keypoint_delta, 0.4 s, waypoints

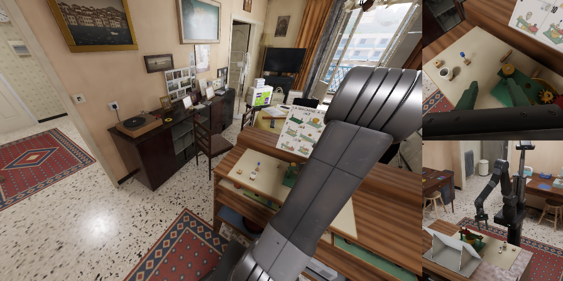R 425 522 515, -14 71 69, 98 0 20, 54. Base. Camera 687, 0 57 82, 100 0 0

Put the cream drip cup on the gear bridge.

R353552536503505495503505493 B500500500
